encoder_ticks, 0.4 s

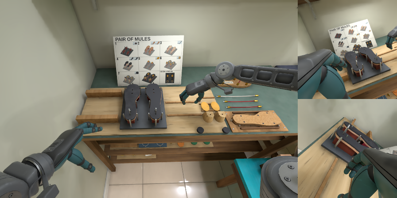R joints 62 112 -82 110 129 -45 -65, 362 -525 969, 3 -1 -100, 74 67 1, 46, tips 15 17 124, 23 78 125, 6 78 125, -10 40 66. L joints 36 7 -28 120 50 -93 19, 437 -51 1107, -14 -39 -91, -70 69 -18, 96, tips 15 12 123, 21 -106 124, 4 -106 125, -13 -107 122. Torso joints 362. Head -46 50. Camera 213 -56 1522, 44 -46 -77, -72 -69 0
2748,3322,1120,3297,3517,1533,1311,46,15,17,124,23,78,125,6,78,125,-10,40,66,2456,2128,1728,3416,2615,990,2269,96,15,12,123,21,-106,124,4,-106,125,-13,-107,122,362,1520,2620

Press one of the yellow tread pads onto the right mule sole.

2799,3377,1010,3176,3636,1436,1090,47,15,16,124,23,79,125,6,78,125,-10,41,66,2456,2128,1727,3416,2615,989,2269,96,15,12,123,21,-106,124,4,-106,125,-13,-107,122,362,1521,2620
